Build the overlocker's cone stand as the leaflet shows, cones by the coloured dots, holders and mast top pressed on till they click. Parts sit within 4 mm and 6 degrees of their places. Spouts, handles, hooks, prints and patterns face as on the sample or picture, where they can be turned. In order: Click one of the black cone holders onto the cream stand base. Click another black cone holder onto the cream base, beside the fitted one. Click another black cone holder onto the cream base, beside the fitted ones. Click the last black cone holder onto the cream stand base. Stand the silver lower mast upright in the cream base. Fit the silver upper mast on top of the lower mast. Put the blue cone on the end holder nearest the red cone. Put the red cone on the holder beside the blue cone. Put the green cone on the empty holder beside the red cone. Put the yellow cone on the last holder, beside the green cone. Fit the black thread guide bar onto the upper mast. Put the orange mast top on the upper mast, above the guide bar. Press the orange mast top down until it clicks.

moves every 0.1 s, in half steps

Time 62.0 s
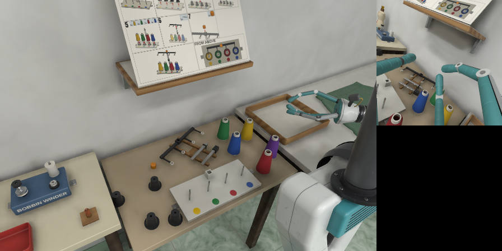C538 R591618430406508534535512593040t500444700i510506699m490506699e681675346

R500454496503500501500e467496528
R500442496e473482531
R500434496e481470534
R499436498e485464528
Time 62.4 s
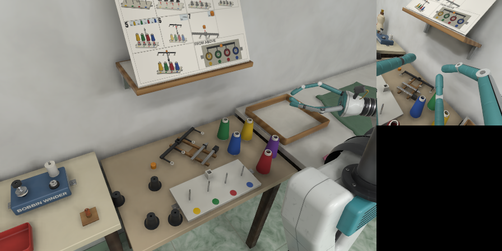C538 R591610429406507534534511593040t500444700i510506699m490506699e676673352

R499440498e487460520
R498446496e488458512
R498448496e489460510
R499450498e488460508
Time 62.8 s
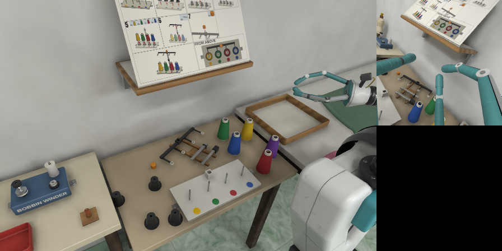C538 R591599429406507534534511593040t500444700i510506699m490506699e675666355

R499450498e490458507
R497452499e489458505
R497452499e489458505
R497456499499500498500e486460503
